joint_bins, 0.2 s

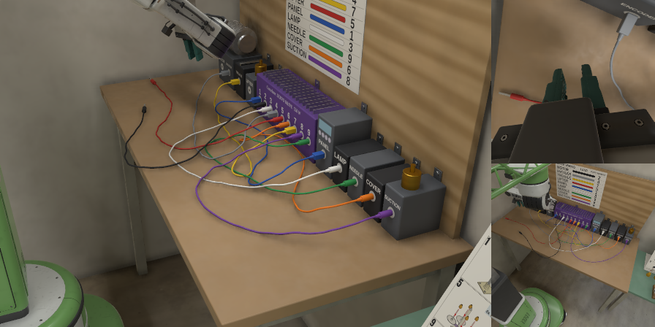R joints -17 50 -80 96 38 -98 71, 644 480 955, 19 11 -97, 53 -85 1, 24. Torso joints 551. Base. Camera 121 -1336 1553, 32 82 -48, 93 -37 -2

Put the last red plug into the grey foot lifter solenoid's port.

122 131 124 129 132 135 109 64 128 128 128 128
